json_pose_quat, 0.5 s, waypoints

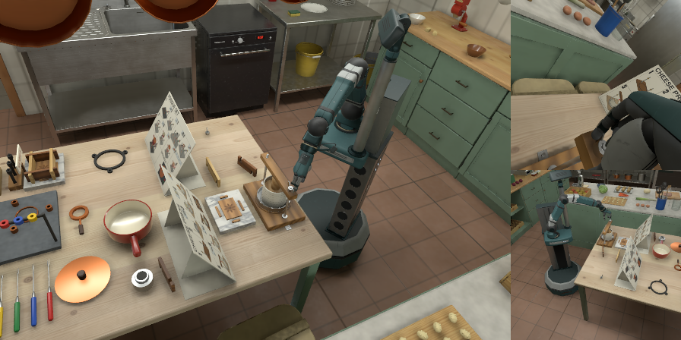R 33 636 216, 1 0 -100, -3 100 0, 30, tips 15 14 125, 15 75 125, 7 43 74. Base. Camera -290 1610 1201, 35 -65 -68, -84 -54 8
{"arm": {"position": [0.033, 0.636, 0.216], "rotation": [0.003, -0.013, 1.000, -0.002], "gripper": 0.030, "thumb": [0.015, 0.014, 0.125], "index": [0.015, 0.075, 0.125], "middle": [0.007, 0.043, 0.074]}, "base": [0.000, 0.000, 0.000]}

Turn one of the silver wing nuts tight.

{"arm": {"position": [0.071, 0.640, 0.215], "rotation": [0.003, 0.018, 1.000, -0.001], "gripper": 0.032, "thumb": [0.015, 0.014, 0.124], "index": [0.015, 0.080, 0.126], "middle": [0.007, 0.044, 0.074]}}
